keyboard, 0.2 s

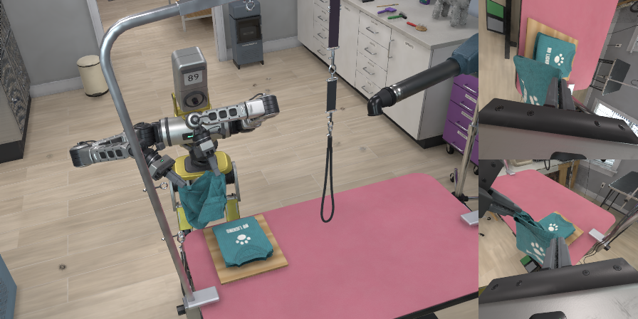R -288 1031 1357, 75 51 -41, -33 -25 -91, 3. L -163 1031 1410, 34 81 -48, 22 -56 -80, 4. Base. Camera 2189, -4 57 82, 100 8 0

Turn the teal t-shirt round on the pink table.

R> x3 L> x4 B 0 0 0.1
